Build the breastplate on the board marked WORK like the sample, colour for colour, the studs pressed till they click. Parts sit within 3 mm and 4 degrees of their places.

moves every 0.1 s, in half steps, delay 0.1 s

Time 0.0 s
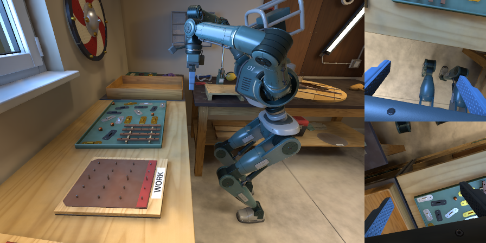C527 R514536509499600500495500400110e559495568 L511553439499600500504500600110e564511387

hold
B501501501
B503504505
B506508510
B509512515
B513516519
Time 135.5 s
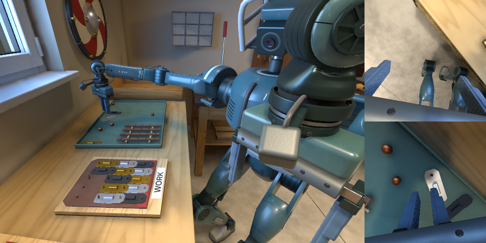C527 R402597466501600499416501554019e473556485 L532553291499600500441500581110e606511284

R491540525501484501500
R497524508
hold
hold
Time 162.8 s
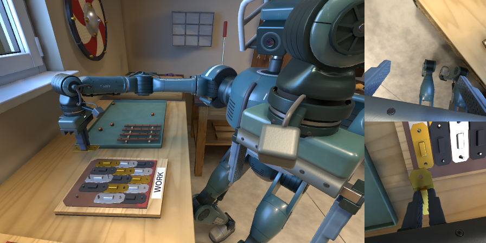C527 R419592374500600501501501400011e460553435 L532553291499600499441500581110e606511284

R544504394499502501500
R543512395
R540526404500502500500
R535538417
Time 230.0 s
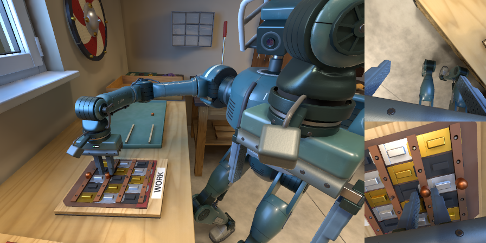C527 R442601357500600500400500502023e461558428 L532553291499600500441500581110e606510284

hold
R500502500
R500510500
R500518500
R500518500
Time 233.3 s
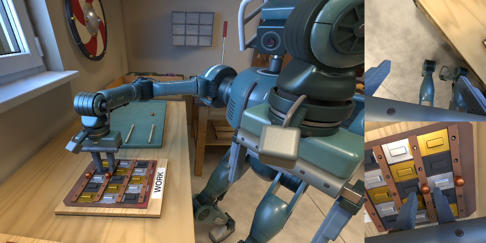C527 R443597357500600500400500502027e460556429 L532553291499600500441500581110e606510284

R525482593500508500500
R528492605501510499500
R530496609501510499500
R531498610501508499500
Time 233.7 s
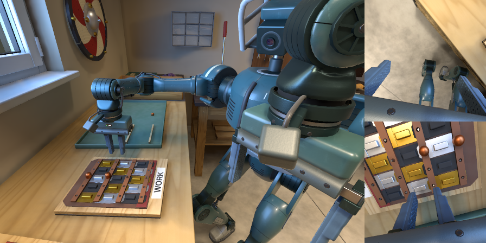C527 R447593375500600500400500508027e460556447 L532553291499600500441500581110e606510284

R531500610501508499500
R531502610500510500500
R531502610501510499500
R530500612501510499500
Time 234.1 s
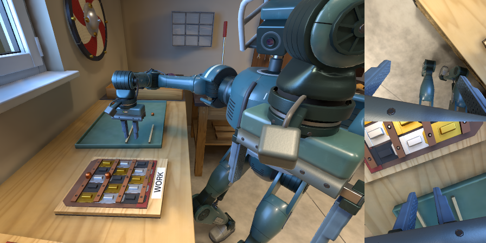C527 R454593398499600500401499515027e465556470 L532553291499600500441500581110e606510284

R530500609501510499500
R530502609501510499500
R530500609501508499500
R528500608500508500500
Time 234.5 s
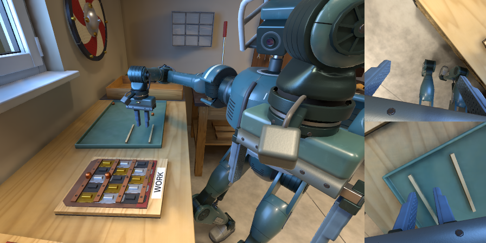C527 R460593422500600500402500522027e479555492 L532553291499600500441500581110e606510284

R530500606499510499500
R530502609500510500500e614484569
R528506608500508500500e619488557
R527514603501508499500e616492545
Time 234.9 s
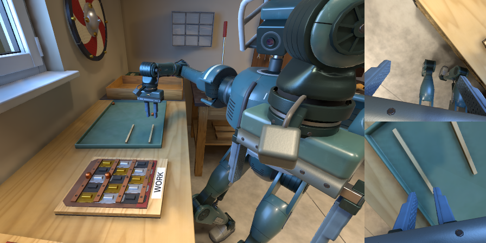C527 R466593445499600500404500528027e501550510 L532553291499600500441500581110e606510284

R525524596501510499500e609494533
R521534578500508500500
R514538548500506500500
R507534524
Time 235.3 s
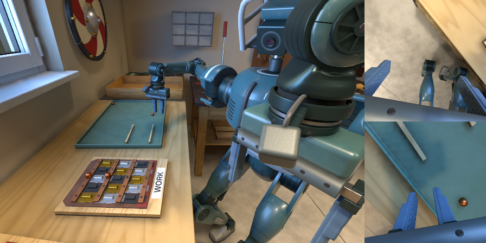C527 R471598465500600499406500534027e524549517 L532553291499600500441500581110e606510284

R501518507
R500506503
hold
hold
B499499501
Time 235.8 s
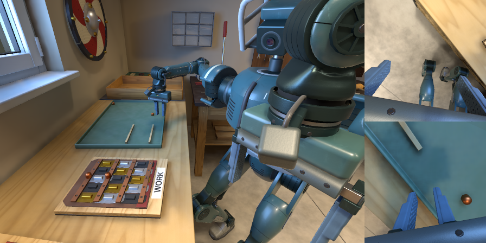C527 R472603468500600500406500535027e528548518 L532553291499600500441500581110e606510284

B495495506
B488489514
B481482523
B475476530
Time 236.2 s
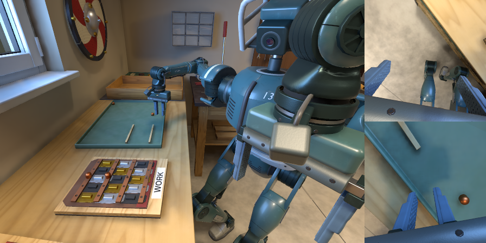C527 R471603469500600500406500533027e526548520 L536554294500600500439500579110e609510287

B470470536
B466466541
B464464544
B463463546
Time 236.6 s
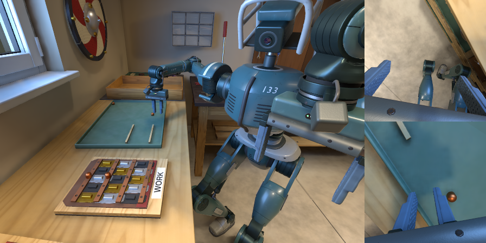C527 R467603475500600500402500522027e517548530 L551553308499600499431500572110e623510307

B463463546
B464465544
B468468540
B472472535
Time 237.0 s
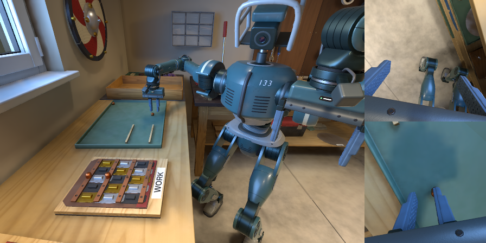C527 R462603481500600500400500509027e504548543 L567553327499600499422500562110e638510335

B477477528
B483484520
B490491512
B496497505
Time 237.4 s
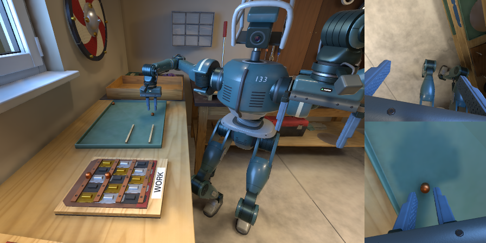C527 R458603484500600500400500502027e494548550 L574553338500600499417500556110e646510355

hold
hold
hold
hold
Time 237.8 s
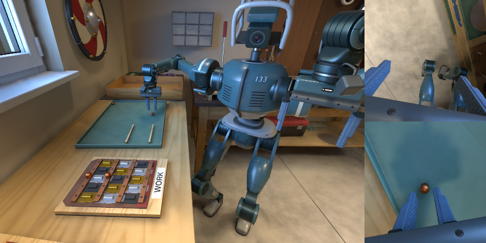C527 R458603484500600500400500501027e493548550 L575553338500600499417500556110e647510356

R501510501
R503520503
R501530501
R500532500
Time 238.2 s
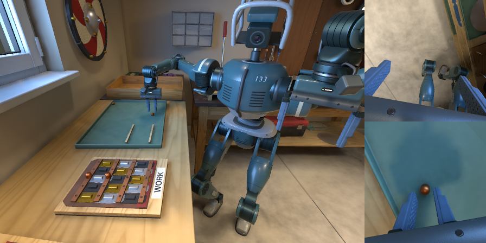C527 R458605484500600500400500501027e494548550 L575553338500600499417500556110e647510356

R501526499
R500516500
R500510500
hold
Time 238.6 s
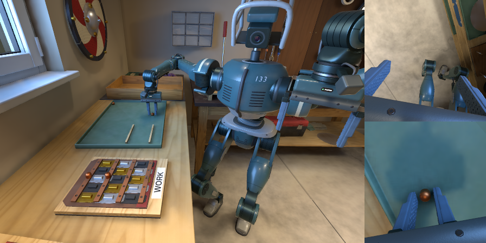C527 R458610484500600500400500501027e493548550 L575553338500600499417500556110e647510357

R500502500
R500500500500500500473
hold
hold
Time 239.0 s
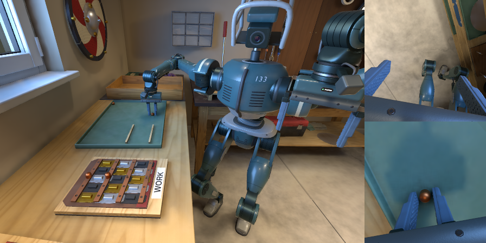C527 R458611484500600500400500501020e493547550 L575553338500600499417500556110e647510357

hold
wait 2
R500492500
R500482500
R500468500
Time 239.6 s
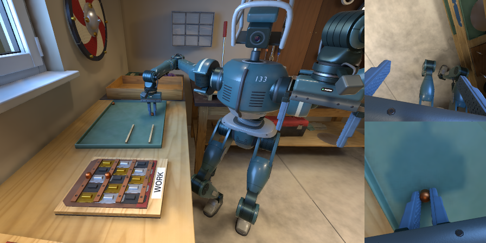C527 R458610484500600500400500501016e493547550 L575553338500600499417500556110e647510357

R500458497e499506499
R500446480e482512493
R500438458
R499448425
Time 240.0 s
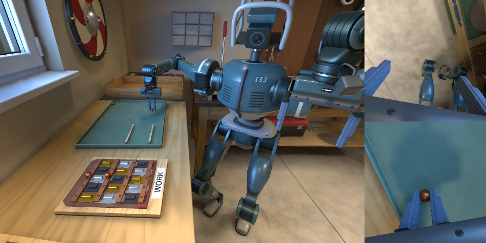C527 R458600481500600500400500501016e489549548 L575553338500600499417500556110e647510357

R499466402
R499482388
R500492384
R500498384
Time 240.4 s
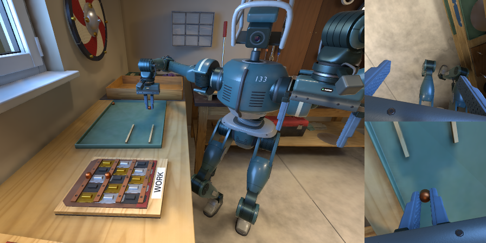C527 R458593461500600500400500501016e468551530 L575553338500600499417500556110e647510357

R500500384
R499500383
R499500383
R500500384e461510381
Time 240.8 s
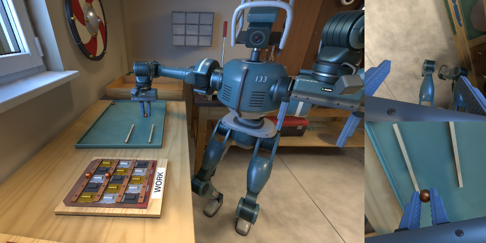C527 R458593439500600500400500501016e457554512 L575553338500600499417500556110e647510357

R500500384
R499500383
R500500384500498500500
R499500383
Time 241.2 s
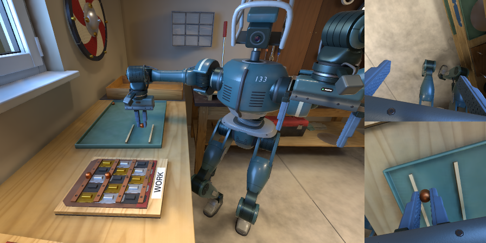C527 R458593411501600500400501501016e451557480 L575553338500600499417500556110e647510357

R499500383
R499500383
R497502384
R496504383497500503500
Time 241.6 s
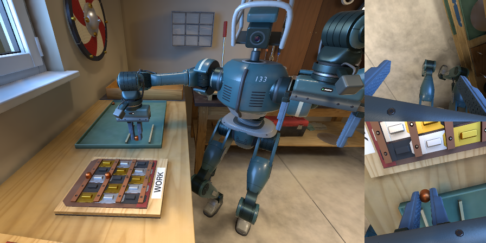C527 R458593390501600501400501501016e453557461 L575553338500600499417500556110e647510357

R497508384
R497516390
R497526401
R497534432
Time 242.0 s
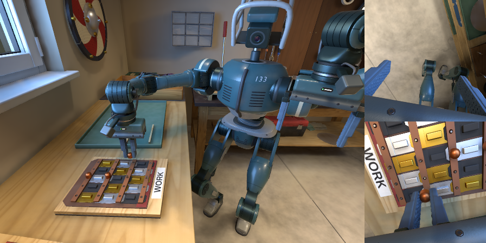C527 R458594366500600501400500501016e463555438 L575553338500600499417500556110e647510357

R497536460
R496524484
hold
R497500500
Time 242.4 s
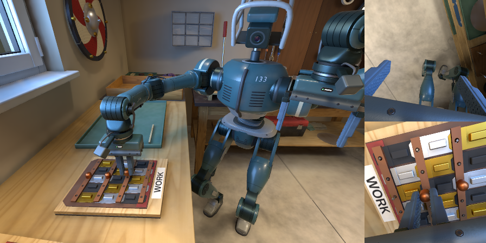C527 R458601356500600500400500501016e471556429 L575553338500600499417500556110e647510357

hold
hold
R499502504
R499504507
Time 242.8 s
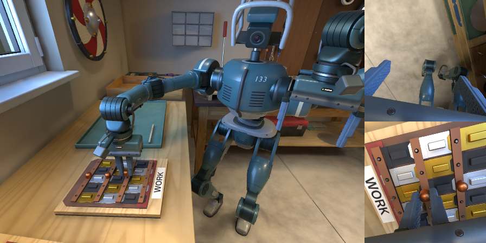C527 R458601356500600500400500501016e471556429 L575553338500600499417500556110e647510357

hold
R500502503
R500502500
hold
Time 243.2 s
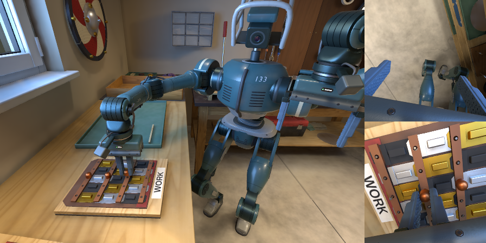C527 R458601357500600500400500501016e470556430 L575553338500600499417500556110e647510357

hold
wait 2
R500504500
R500510500
R501516501
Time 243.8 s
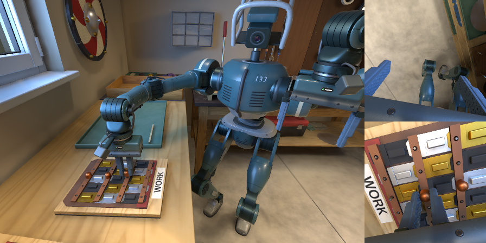C527 R458602356500600500400500501016e470556430 L575553338500600499417500556110e647510357

R501514501
R500510500
hold
R500502500
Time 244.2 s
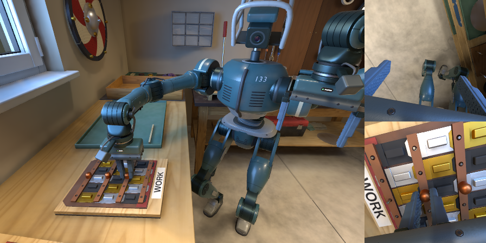C527 R458605356500600500400500501016e469558430 L575553338500600499417500556110e647510357

hold
hold
R500502500500500500510
R500502500500500500506
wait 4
